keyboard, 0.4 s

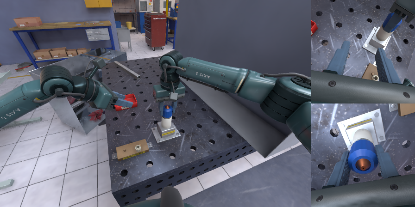R 48 362 399, -1 100 0, -96 -1 -28, 42. L -111 287 372, 59 65 49, 64 0 -77, 44. Base. Head 6 39. Camera 505, 0 63 78, 100 0 0

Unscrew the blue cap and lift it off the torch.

R> e1 z15
